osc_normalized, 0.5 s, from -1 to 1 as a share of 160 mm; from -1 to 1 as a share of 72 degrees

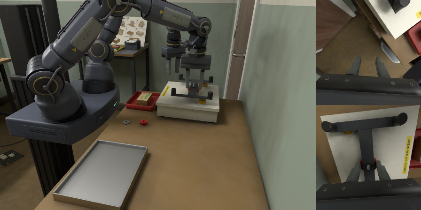R 530 49 952, 0 0 -100, -100 1 0, 41. L 411 259 943, 0 0 -100, -71 -70 0, 38. Base. Camera 572 -795 1254, -20 88 -43, 97 22 1

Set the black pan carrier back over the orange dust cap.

[-0.025, -0.012, 0.115, 0.004, -0.004, 0.020, 0.26, 0.000, 0.000, 0.000, 0.000, 0.000, 0.000, 0.31, 0.000, 0.000, 0.000]
